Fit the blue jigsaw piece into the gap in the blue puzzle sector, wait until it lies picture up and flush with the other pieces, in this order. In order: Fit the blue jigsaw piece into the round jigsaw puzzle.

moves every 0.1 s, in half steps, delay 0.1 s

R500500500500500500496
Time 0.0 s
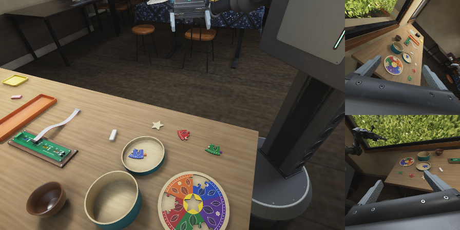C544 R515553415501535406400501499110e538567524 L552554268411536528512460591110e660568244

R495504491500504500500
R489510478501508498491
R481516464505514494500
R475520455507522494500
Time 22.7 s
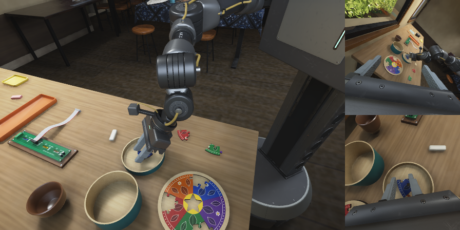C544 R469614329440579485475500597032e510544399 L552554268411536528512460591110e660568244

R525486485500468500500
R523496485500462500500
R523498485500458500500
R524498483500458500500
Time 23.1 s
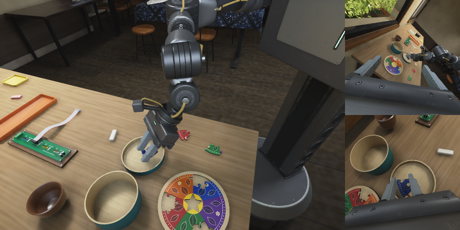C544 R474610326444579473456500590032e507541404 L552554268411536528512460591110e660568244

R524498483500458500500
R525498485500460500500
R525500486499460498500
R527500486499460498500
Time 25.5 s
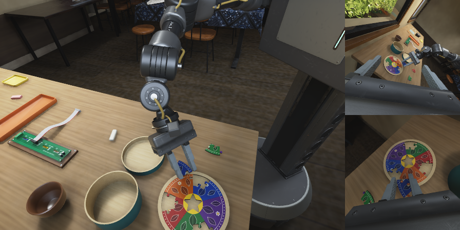C544 R506611311534579449417500444032e507536404 L552554268411536528512460591110e660568244

R527504494500460500500
R529504492500464500500
R532508489500472500500
R533514486501482502500
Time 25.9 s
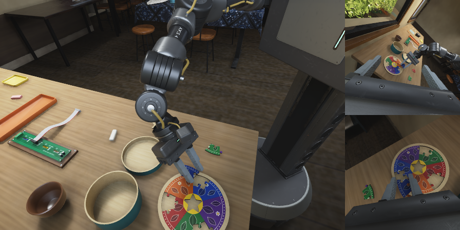C544 R512612310547579460436500423032e514536393 L552554268411536528512460591110e660568244

R532516487
R522516489500498500500
R511514495
R504508499
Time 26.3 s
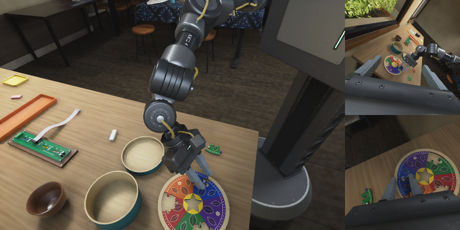C544 R518615307550579465442500418032e518538388 L552554268411536528512460591110e660568244

hold
hold
R502502499
R502504499
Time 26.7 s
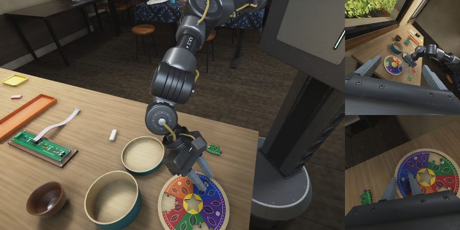C544 R519616307550579465442500418032e518539388 L552554268411536528512460591110e660568244

R502504501
R501504502
hold
R501502502
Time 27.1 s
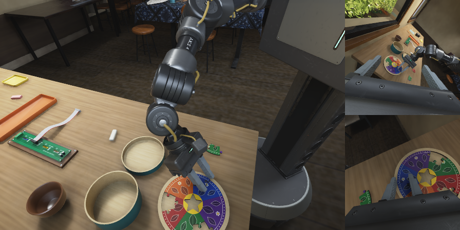C544 R519617307550579465442500418032e518539388 L552554268411536528512460591110e660568244

R500500500
R499500498500502500500
R499502498
hold
R501502502500498500500
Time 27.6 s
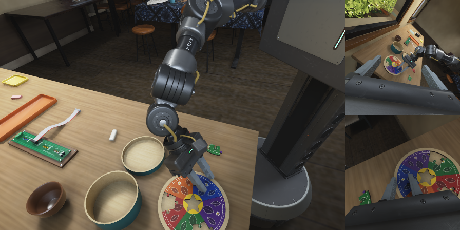C544 R519617307550579464442500419032e518539388 L552554268411536528512460591110e660568244

R502502501
hold
R500500500
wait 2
R500500500500500500509
hold
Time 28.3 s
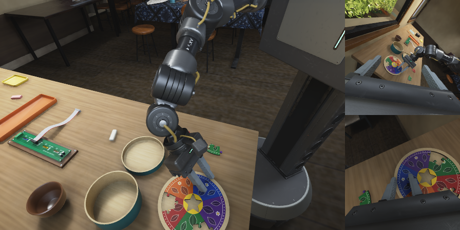C544 R519617307550579465442500418032e519539387 L552554268411536528512460591110e660568244

hold
hold
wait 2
R499490502
R497478503500500500519
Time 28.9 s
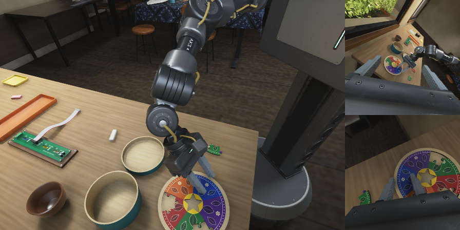C544 R519617307550579465442500418041e519539387 L552554268411536528512460591110e660568244

R488456508
R481440514500500500540
R471422521500500500535
R466416527500500500540
